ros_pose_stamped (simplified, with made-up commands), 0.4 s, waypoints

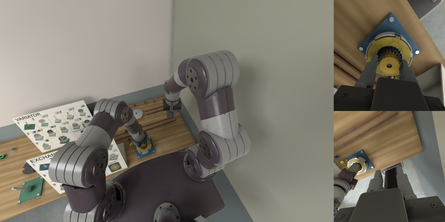R 365 -181 1164, 0 1 -100, -25 -97 -1, 31. L 338 37 937, -1 0 -100, -63 77 0, 47. Base. Camera 10 -25 1753, 54 -19 -82, -34 -94 0
right_pose: {position: {x: 0.3647, y: -0.1813, z: 1.1642}, orientation: {x: -0.992, y: 0.126, z: 0.001, w: 0.003}}
right_gripper: {position: 0.0314}
left_pose: {position: {x: 0.3383, y: 0.0370, z: 0.9374}, orientation: {x: 0.336, y: -0.942, z: 0.001, w: 0.004}}
left_gripper: {position: 0.0473}
base: {forward: 0.0000, left: 0.0000, turn_left: 0.000}

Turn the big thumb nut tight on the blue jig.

right_pose: {position: {x: 0.3648, y: -0.1814, z: 1.1641}, orientation: {x: -0.992, y: 0.126, z: 0.001, w: 0.003}}
left_pose: {position: {x: 0.3380, y: 0.0370, z: 0.9370}, orientation: {x: 0.700, y: -0.714, z: -0.001, w: 0.003}}
base: {forward: 0.0000, left: 0.0003, turn_left: 0.000}
